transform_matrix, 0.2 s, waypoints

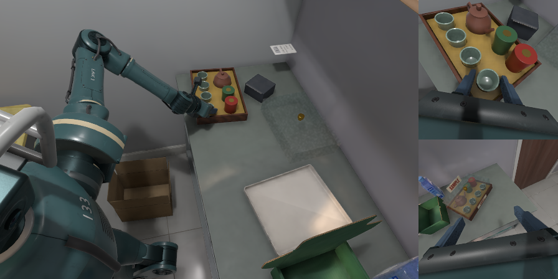R 455 -351 934, 77 2 -63, 3 -100 1, 110. L 296 648 705, 40 61 -68, 83 -55 0, 54. Base. Camera 333 -112 1479, -2 61 -79, 100 7 2
right matrix: 0.633 0.030 0.774 0.455 0.025 -1.000 0.019 -0.351 0.774 0.007 -0.633 0.934; gripper: 0.110
left matrix: 0.377 0.834 0.403 0.296 0.567 -0.552 0.611 0.648 0.732 -0.002 -0.681 0.705; gripper: 0.054
base: 0.000 0.000 0.000

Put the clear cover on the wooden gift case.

left matrix: 0.378 0.834 0.403 0.296 0.568 -0.552 0.610 0.648 0.731 -0.002 -0.682 0.718
